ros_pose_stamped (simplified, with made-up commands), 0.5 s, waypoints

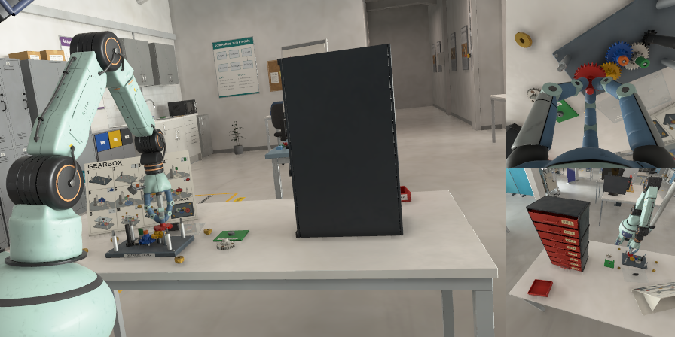R 398 179 107, 0 0 -100, 56 83 0, 7, tips 0 -12 146, 9 6 146, -10 5 146. Base. Camera -524 -1008 472, 75 64 -16, 63 -77 -12
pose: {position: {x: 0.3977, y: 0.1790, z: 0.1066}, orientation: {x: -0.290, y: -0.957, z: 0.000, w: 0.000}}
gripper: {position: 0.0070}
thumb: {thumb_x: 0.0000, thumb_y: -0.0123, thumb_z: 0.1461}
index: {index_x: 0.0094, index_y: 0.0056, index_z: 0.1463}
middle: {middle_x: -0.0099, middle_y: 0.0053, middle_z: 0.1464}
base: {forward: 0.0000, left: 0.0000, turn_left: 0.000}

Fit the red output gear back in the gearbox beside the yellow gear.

pose: {position: {x: 0.3995, y: 0.1793, z: 0.0989}, orientation: {x: -0.290, y: -0.957, z: 0.000, w: 0.000}}
gripper: {position: 0.0000}
thumb: {thumb_x: 0.0000, thumb_y: -0.0028, thumb_z: 0.1413}
index: {index_x: -0.0026, index_y: -0.0024, index_z: 0.1383}
middle: {middle_x: 0.0034, middle_y: -0.0021, middle_z: 0.1383}
base: {forward: -0.0001, left: -0.0001, turn_left: 0.000}
